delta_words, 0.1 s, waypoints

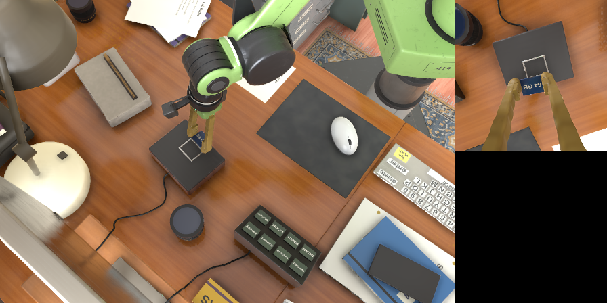R -59 885 392, -11 99 -10, -62 1 78, 35. Camera 987, 1 93 38, 100 -1 0

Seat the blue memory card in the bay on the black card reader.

R left 23 down 3 near 2 ccw 3 tipleft 1 close 6
